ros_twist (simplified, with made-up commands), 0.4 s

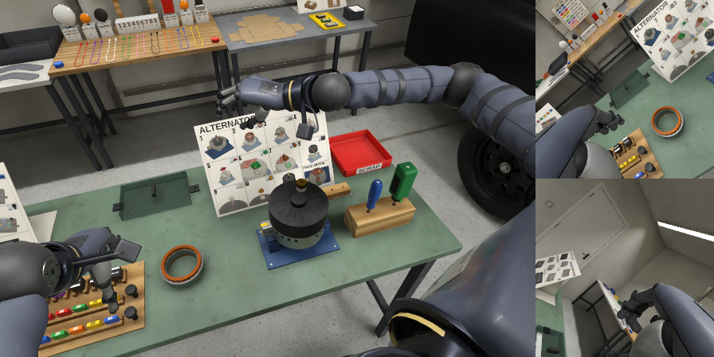R 617 63 412, 57 32 -75, 50 59 63, 40, tips 15 19 124, 24 74 125, 6 75 126, -10 40 66, -22 39 60. L 461 400 323, 0 0 -100, -94 34 0, 96, tips 15 12 123, 21 -106 124, 4 -106 125, -13 -107 122, -28 -104 102. Base. Camera 91 310 804, 59 -37 -71, -56 -82 -4

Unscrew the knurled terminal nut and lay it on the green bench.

right_twist: {linear: {x: -0.068, y: -0.083, z: -0.167}, angular: {x: 0.13, y: 1.06, z: -0.93}}
right_gripper: {position: 0.041}
right_thumb: {thumb_x: 0.000, thumb_y: 0.000, thumb_z: 0.000}
right_index: {index_x: 0.000, index_y: 0.000, index_z: 0.000}
right_middle: {middle_x: 0.000, middle_y: 0.000, middle_z: 0.000}
right_ring: {ring_x: 0.000, ring_y: 0.000, ring_z: 0.000}
right_little: {little_x: 0.000, little_y: 0.000, little_z: 0.000}
left_twist: {linear: {x: 0.000, y: 0.000, z: 0.000}, angular: {x: 0.00, y: 0.00, z: 0.00}}
left_gripper: {position: 0.096}
left_thumb: {thumb_x: 0.000, thumb_y: 0.000, thumb_z: 0.000}
left_index: {index_x: 0.000, index_y: 0.000, index_z: 0.000}
left_middle: {middle_x: 0.000, middle_y: 0.000, middle_z: 0.000}
left_ring: {ring_x: 0.000, ring_y: 0.000, ring_z: 0.000}
left_little: {little_x: 0.000, little_y: 0.000, little_z: 0.000}
cmd_vel: {linear: {x: 0.000, y: 0.000}, angular: {z: 0.000}}
